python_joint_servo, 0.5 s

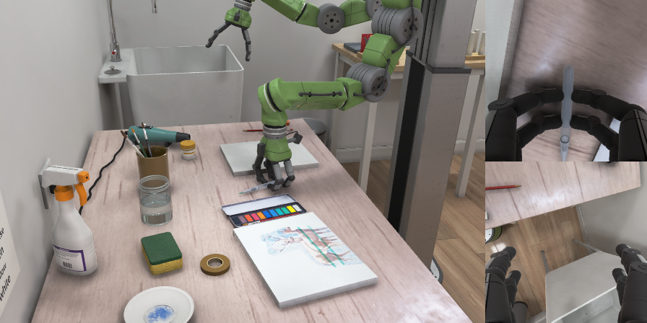R joints 0 -16 78 59 139 130 139, 559 -171 244, 31 10 -95, 95 -8 30, 126, tips 18 -74 147, 18 74 147, -18 74 147, -18 -74 147. L joints 32 0 18 80 139 121 51, 416 402 -3, 0 0 -100, -56 83 0, 6, tips 18 12 129, 18 -10 129, -18 -11 130, -18 12 130. Torso joints 723. Base. Camera 474 1520 592, 2 -91 -42, -100 -2 0
right.servo_j([-0.003, -0.275, 1.366, 1.035, 2.423, 2.268, 2.425])
right.gripper.move(0.126)
right.move_thumb(0.018, -0.074, 0.147)
right.move_index(0.018, 0.074, 0.147)
right.move_middle(-0.018, 0.074, 0.147)
right.move_ring(-0.018, -0.074, 0.147)
left.servo_j([0.550, -0.006, 0.315, 1.402, 2.419, 2.113, 0.886])
left.gripper.move(0.006)
left.move_thumb(0.018, 0.012, 0.129)
left.move_index(0.018, -0.010, 0.129)
left.move_middle(-0.018, -0.011, 0.130)
left.move_ring(-0.018, 0.012, 0.130)
torso.move(0.723)
base.move(0.000, 0.000, 0.000)

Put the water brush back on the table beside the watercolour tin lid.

left.gripper.move(0.019)
left.move_thumb(0.018, 0.020, 0.130)
left.move_index(0.018, -0.019, 0.130)
left.move_middle(-0.018, -0.019, 0.130)
left.move_ring(-0.018, 0.019, 0.130)
